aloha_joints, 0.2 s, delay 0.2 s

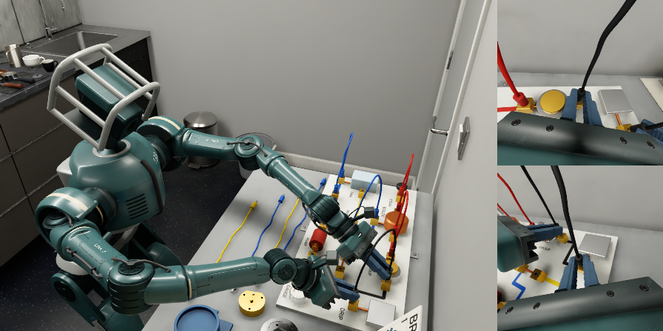R joints 100 27 -105 70 -98 29 23, 720 -89 66, 72 41 -55, 49 -87 0, 12. L joints 97 0 -111 36 -100 30 39, 785 7 65, 82 -24 -52, -27 -96 1, 12. Torso joints 276. Base. Camera 749 -781 844, -32 78 -54, 93 37 -2
[1.690, -0.007, -1.941, 0.634, -1.753, 0.524, 0.674, 0.11, 1.738, 0.476, -1.836, 1.217, -1.707, 0.499, 0.407, 0.11, 0.276, 0.000, 0.000, 0.000]

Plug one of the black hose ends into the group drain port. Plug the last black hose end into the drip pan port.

[1.652, -0.040, -1.919, 0.559, -1.706, 0.542, 0.590, 0.00, 1.712, 0.455, -1.834, 1.173, -1.666, 0.521, 0.362, 0.00, 0.276, 0.000, 0.000, 0.000]
